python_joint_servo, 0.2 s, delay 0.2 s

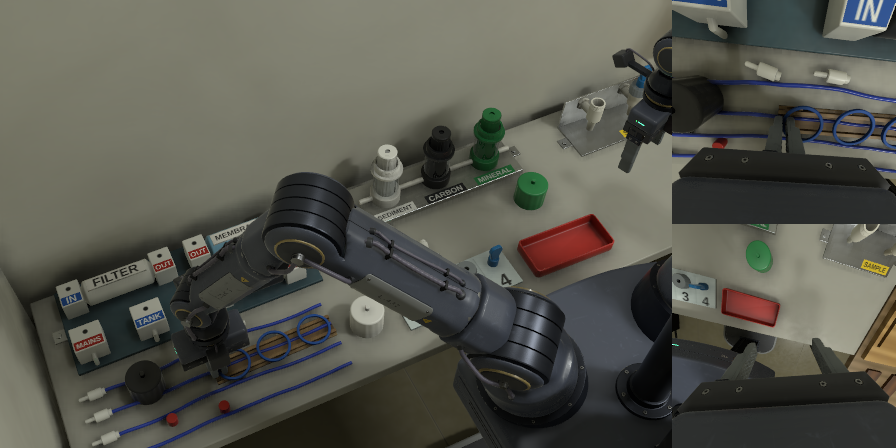R joints -49 2 -41 127 -22 56 1, 311 -212 224, -1 0 -100, 34 -94 0, 80. L joints 44 38 -13 92 -7 35 -46, 332 557 20, 0 0 -100, 2 -100 0, 5. Torso joints 569. Base. Camera -337 638 1281, 55 -24 -80, -41 -91 0
right.servo_j([-0.863, 0.042, -0.722, 2.217, -0.384, 0.984, 0.024])
right.gripper.move(0.080)
left.servo_j([0.763, 0.662, -0.220, 1.611, -0.130, 0.604, -0.802])
left.gripper.move(0.005)
torso.move(0.569)
base.move(0.000, 0.000, 0.000)

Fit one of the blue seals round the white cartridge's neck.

left.servo_j([0.723, 0.537, -0.231, 1.627, -0.143, 0.717, -0.791])
left.gripper.move(0.000)
